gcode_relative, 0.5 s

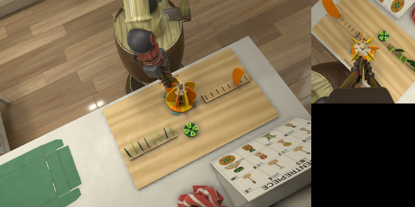R 384 55 161, 11 24 -96, 90 -43 0, 2. Camera 780 29 1028, -34 -4 -94, 12 99 -8

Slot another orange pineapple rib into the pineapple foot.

G91 G1 X0.0 Y-0.1 Z-2.7 A0.0 B0.0 C0.0 S11.7
